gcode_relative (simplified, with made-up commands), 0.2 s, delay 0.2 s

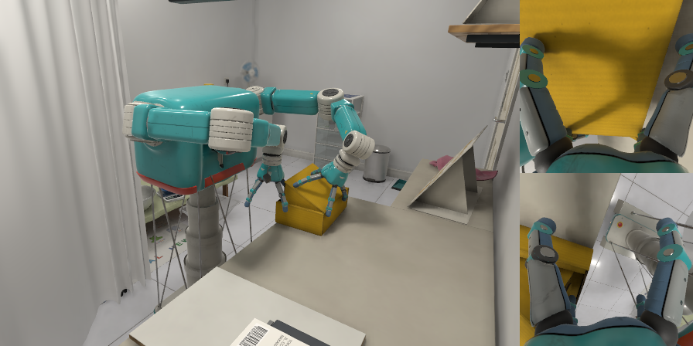R 305 -21 876, -2 -4 -100, -93 37 1, 126, tips 0 -83 117, 83 0 117, 0 83 117, -84 0 117. L 431 80 893, -51 -1 -86, 60 71 -36, 126, tips 0 96 107, 92 0 111, 0 -93 110, -94 0 110. Base. Camera 804 -855 1327, -51 79 -34, 84 55 2

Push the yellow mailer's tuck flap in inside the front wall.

T1 G91 G1 X1.2 Y-0.3 Z1.1 A-0.1 B0.9 C-0.2 S126.1
T2 M100 (index) 1.0 0.0 -0.5
T2 M100 (middle) 0.0 -1.2 -0.5
T2 M100 (ring) -0.4 0.0 -1.4
